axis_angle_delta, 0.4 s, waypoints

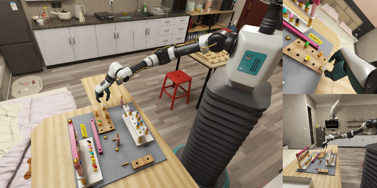R 412 -679 110, 0 1 -100, 86 -51 0, 17, tips 15 24 124, 15 70 126, 6 43 74, -10 41 66, -21 39 59. Base. Camera 949 -52 801, -66 -42 -62, -57 82 5

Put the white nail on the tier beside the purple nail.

position: -0.1 -0.4 -5.2; rotation: -0.50 0.07 -0.86 0.8; gripper: 1.7; thumb: 0.0 0.0 0.0; index: 0.0 0.0 0.0; middle: 0.0 0.0 0.0; ring: 0.0 0.0 0.0; little: 0.0 0.0 0.0
base: 0.0 0.0 0.0
